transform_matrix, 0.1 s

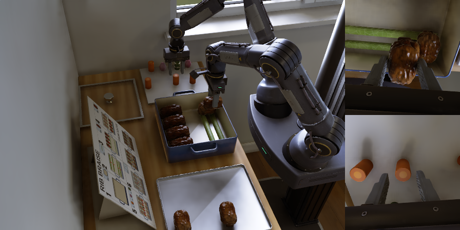R 417 -436 944, 0 0 -100, 100 -1 0, 45. L 334 -145 1002, 0 0 -100, -1 -100 0, 49. Base. Camera 729 889 1946, -16 -71 -68, -98 22 0
right matrix: 0.006 1.000 0.001 0.417 1.000 -0.006 0.002 -0.436 0.002 0.001 -1.000 0.944; gripper: 0.045
left matrix: 1.000 -0.007 -0.001 0.334 -0.007 -1.000 0.000 -0.145 -0.001 0.000 -1.000 1.002; gripper: 0.049
base: 0.000 0.000 0.000

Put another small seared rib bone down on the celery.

right matrix: 0.006 1.000 0.001 0.418 1.000 -0.006 0.000 -0.436 0.000 0.001 -1.000 0.944
left matrix: 1.000 -0.009 -0.001 0.335 -0.009 -1.000 0.000 -0.144 -0.001 0.000 -1.000 0.970; gripper: 0.043
